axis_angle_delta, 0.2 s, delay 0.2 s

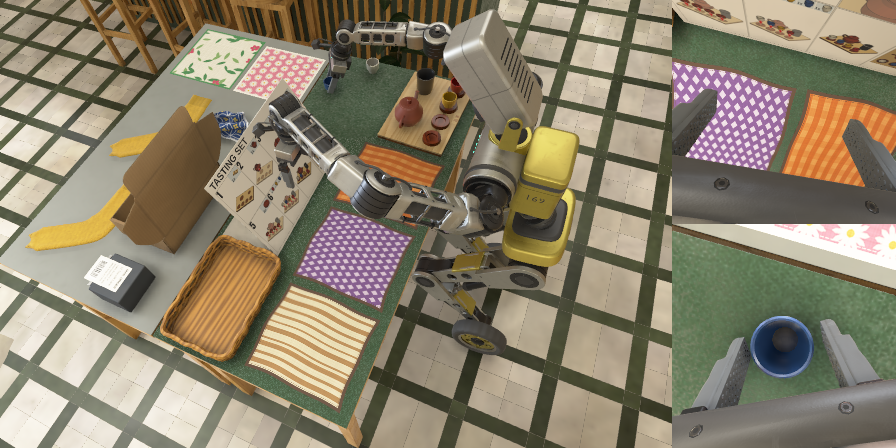R 679 -259 33, 31 16 -94, 47 -88 0, 62. L 520 238 220, 0 0 -100, 0 -100 0, 110. Base. Camera 34 868 1186, 29 -44 -85, -91 -40 -10

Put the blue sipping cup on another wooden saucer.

right position: 0.0 0.0 0.0; gripper: 5.5
base: 0.0 0.0 0.0
